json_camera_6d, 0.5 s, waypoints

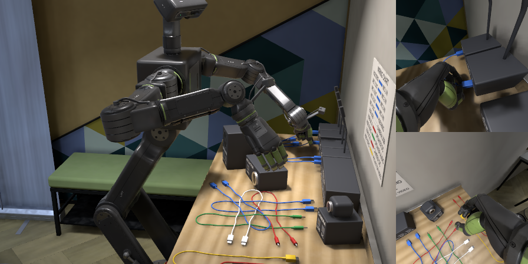R 218 71 1253, 38 65 65, 43 50 -75, 19, tips 15 30 125, 21 64 125, 4 64 125, -12 65 122, -27 67 109. L 512 55 2043, 42 86 30, -8 37 -93, 0, tips 12 -40 105, 18 -59 109, 7 -45 63, -10 -43 56, -22 -42 51. Base. Camera 794, 0 -94 -35
{"right": {"position": [0.218, 0.071, 1.253], "rotation": [0.820, -0.566, 0.084, 0.425, 0.505, -0.751], "gripper": 0.019, "thumb": [0.015, 0.030, 0.125], "index": [0.021, 0.064, 0.125], "middle": [0.004, 0.064, 0.125], "ring": [-0.012, 0.065, 0.122], "little": [-0.027, 0.067, 0.109]}, "left": {"position": [0.512, 0.055, 2.043], "rotation": [0.906, -0.360, -0.224, -0.082, 0.368, -0.926], "gripper": 0.000, "thumb": [0.012, -0.040, 0.105], "index": [0.018, -0.059, 0.109], "middle": [0.007, -0.045, 0.063], "ring": [-0.010, -0.043, 0.056], "little": [-0.022, -0.042, 0.051]}, "base": [0.000, 0.000, 0.000]}

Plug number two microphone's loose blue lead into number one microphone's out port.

{"right": {"position": [0.219, 0.071, 1.253], "rotation": [0.821, -0.565, 0.084, 0.425, 0.506, -0.751], "gripper": 0.020, "thumb": [0.015, 0.030, 0.125], "index": [0.021, 0.064, 0.125], "middle": [0.004, 0.064, 0.125], "ring": [-0.012, 0.065, 0.122], "little": [-0.028, 0.067, 0.109]}, "left": {"position": [0.524, 0.054, 2.033], "rotation": [0.899, -0.369, -0.237, -0.098, 0.358, -0.929], "gripper": 0.001, "thumb": [0.023, -0.066, 0.082], "index": [0.026, -0.026, 0.082], "middle": [0.007, -0.044, 0.064], "ring": [-0.010, -0.042, 0.056], "little": [-0.021, -0.041, 0.052]}, "base": [0.000, 0.000, 0.000]}
